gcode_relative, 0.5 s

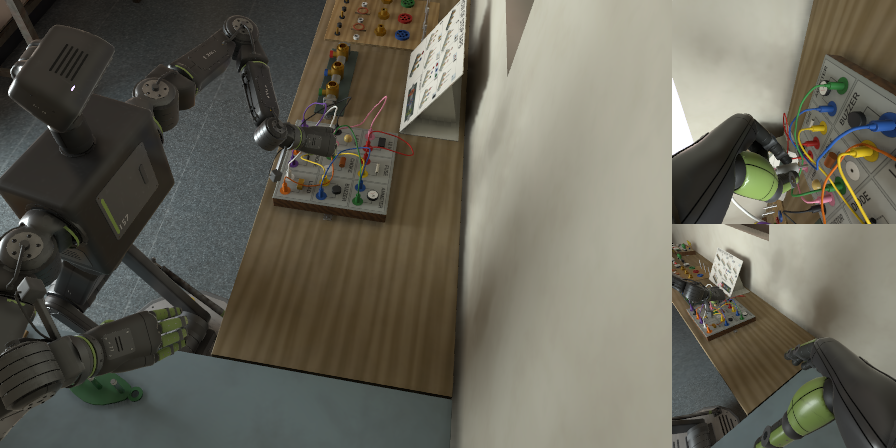R 323 -279 452, -31 38 -87, 77 64 1, 96, tips 15 -12 123, 21 106 124, 4 106 125, -13 107 122, -28 104 102. L 371 450 166, -4 69 -72, -99 -11 -5, 2, tips 17 -34 125, 16 -58 126, 7 -45 64, -10 -43 56, -22 -42 51. Base. Camera 722 -526 1247, -18 56 -81, 94 34 2

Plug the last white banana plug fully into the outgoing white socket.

T2 G91 G1 X-6.9 Y27.2 Z-34.9 A2.0 B0.2 C-0.8 S0.0
